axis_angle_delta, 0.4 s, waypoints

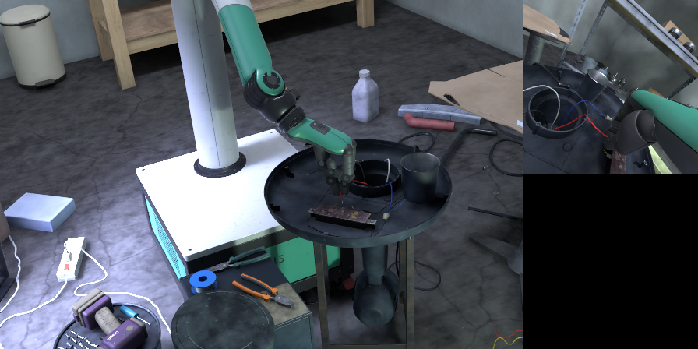R 462 91 504, 14 4 -99, 77 62 14, 0, tips 21 51 154, 25 67 155, 9 55 82. Camera 1606 -486 1303, -81 29 -51, 39 91 -11

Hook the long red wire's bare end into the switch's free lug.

position: 0.7 -0.2 0.3; rotation: 0.49 0.69 -0.54 16.8; thumb: 0.1 0.8 -0.2; index: 0.1 -0.6 -0.2; middle: 0.0 0.0 0.1
